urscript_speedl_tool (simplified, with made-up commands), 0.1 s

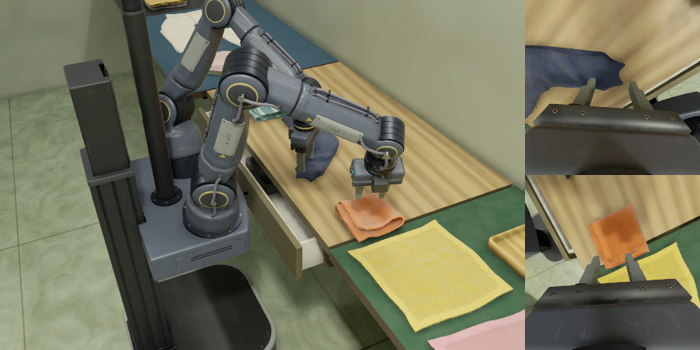R 231 763 969, -1 93 37, 100 0 4, 45. L 95 838 1222, 2 100 6, -40 6 -91, 60. Base. Camera 1032, -2 59 81, 100 4 0

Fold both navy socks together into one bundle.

right: speedl(in_tool([0.000, 0.000, 0.000, 0.00, 0.00, 0.00]), a=5)
right: rq_move(150)
left: speedl(in_tool([-0.005, -0.004, 0.107, 0.00, 0.00, 0.00]), a=5)
left: rq_move(116)
set_base([0.000, 0.000, 0.00])
